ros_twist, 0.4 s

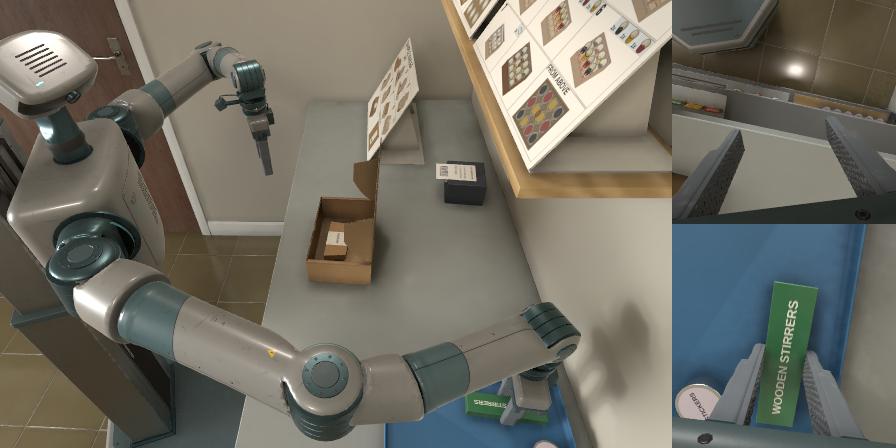R 725 -543 22, 0 0 -100, 44 90 0, 39. L 419 258 137, 0 0 -100, -1 100 0, 85. Base. Camera 352 -789 845, 18 70 -69, 95 -29 -5

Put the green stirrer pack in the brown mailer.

right_twist: {linear: {x: -0.006, y: 0.006, z: 0.056}, angular: {x: 0.01, y: 0.01, z: 0.04}}
right_gripper: {position: 0.029}
left_twist: {linear: {x: 0.000, y: 0.000, z: 0.000}, angular: {x: 0.00, y: 0.00, z: 0.00}}
left_gripper: {position: 0.085}
cmd_vel: {linear: {x: 0.000, y: 0.000}, angular: {z: 0.000}}
